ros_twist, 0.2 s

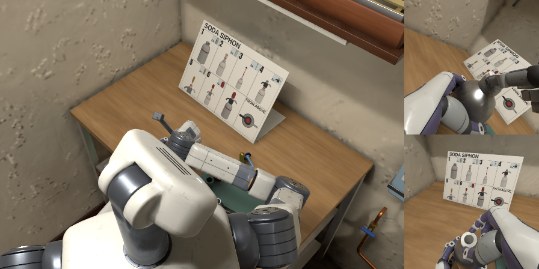R 601 -100 187, 47 36 -81, 61 -79 0, 17, tips 14 24 124, 14 69 126, 7 45 62, -10 43 56, -22 42 51. L 605 -106 105, 25 -93 -26, -97 -26 0, 71, tips 15 -4 125, 21 -90 126, 4 -91 125, -12 -93 121, -27 -91 109. Base. Camera -269 -41 1240, 63 -10 -77, -17 -99 -1

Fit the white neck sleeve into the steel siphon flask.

right_twist: {linear: {x: 0.000, y: 0.000, z: 0.000}, angular: {x: -0.02, y: 0.00, z: 0.02}}
right_gripper: {position: 0.019}
right_thumb: {thumb_x: -0.005, thumb_y: -0.054, thumb_z: 0.010}
right_index: {index_x: -0.008, index_y: 0.060, index_z: 0.011}
right_middle: {middle_x: 0.000, middle_y: 0.000, middle_z: 0.000}
right_ring: {ring_x: 0.000, ring_y: 0.000, ring_z: 0.000}
right_little: {little_x: 0.000, little_y: 0.000, little_z: 0.000}
left_twist: {linear: {x: 0.000, y: 0.000, z: 0.000}, angular: {x: 0.00, y: 0.00, z: 0.00}}
left_gripper: {position: 0.056}
left_thumb: {thumb_x: 0.000, thumb_y: -0.010, thumb_z: -0.003}
left_index: {index_x: 0.001, index_y: 0.006, index_z: -0.004}
left_middle: {middle_x: 0.000, middle_y: 0.000, middle_z: 0.000}
left_ring: {ring_x: 0.000, ring_y: 0.000, ring_z: 0.000}
left_little: {little_x: 0.000, little_y: 0.000, little_z: 0.000}
cmd_vel: {linear: {x: 0.000, y: 0.000}, angular: {z: 0.00}}
